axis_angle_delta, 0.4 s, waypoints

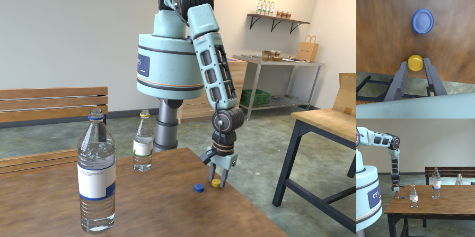R 106 580 0, 0 0 -100, 34 -94 0, 32. Camera 587 1093 476, -48 -80 -35, -87 48 10

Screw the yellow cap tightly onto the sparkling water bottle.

position: 0.1 0.0 0.5; rotation: -0.99 -0.10 0.03 0.3; gripper: 0.0
